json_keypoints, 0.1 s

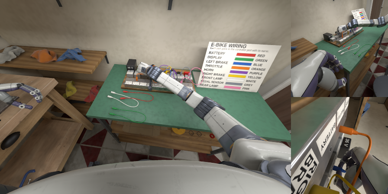R 759 -32 71, 83 -25 -50, 32 95 5, 1, tips 18 35 106, 19 56 108, 7 45 63, -10 43 55, -22 42 51. L 391 479 183, -25 -49 -84, -75 64 -15, 24, tips 15 -28 124, 21 -66 125, 4 -66 125, -12 -67 122, -27 -69 109. Base. Camera 125 -4 538, 61 -3 -79, -5 -100 0
{"right": {"points": [658.8, -1.9, 130.1, 755.2, -42.1, 70.2, 761.8, -22.6, 71.1], "thumb": [17.9, 35.0, 106.1], "index": [19.0, 56.4, 108.3], "middle": [6.7, 44.7, 62.6], "ring": [-9.7, 43.4, 55.4], "little": [-22.2, 42.2, 50.9]}, "left": {"points": [420.6, 537.3, 283.3, 374.3, 492.8, 179.6, 407.2, 464.6, 186.2], "thumb": [15.1, -27.5, 124.4], "index": [21.0, -66.1, 125.4], "middle": [4.1, -66.5, 125.0], "ring": [-12.4, -67.2, 121.7], "little": [-27.4, -68.8, 109.3]}, "base": [0.0, 0.0, 0.000]}

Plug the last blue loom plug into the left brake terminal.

{"right": {"points": [658.8, -1.8, 130.2, 755.2, -41.9, 70.2, 761.6, -22.8, 71.1], "thumb": [18.9, 39.0, 104.1], "index": [20.0, 51.4, 105.3], "middle": [6.7, 44.7, 62.5], "ring": [-9.8, 43.7, 55.3], "little": [-21.9, 42.2, 50.9]}, "left": {"points": [420.2, 537.3, 283.3, 374.1, 492.6, 179.6, 406.7, 464.7, 186.2], "thumb": [15.2, -27.5, 124.4], "index": [21.0, -66.4, 124.7], "middle": [4.1, -65.8, 125.5], "ring": [-12.4, -67.1, 121.7], "little": [-27.3, -68.6, 109.3]}, "base": [0.0, 0.1, 0.000]}
